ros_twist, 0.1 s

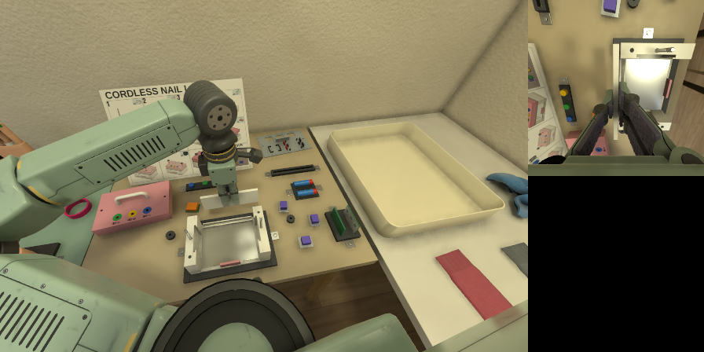R 549 -38 123, 1 -1 -100, -99 13 -1, 6. Base. Camera 230 -24 544, 63 -21 -75, -31 -95 0

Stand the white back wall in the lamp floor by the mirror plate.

twist: {linear: {x: -0.023, y: 0.045, z: -0.027}, angular: {x: -0.01, y: 0.00, z: -0.04}}
gripper: {position: 0.000}
cmd_vel: {linear: {x: 0.000, y: 0.000}, angular: {z: 0.00}}
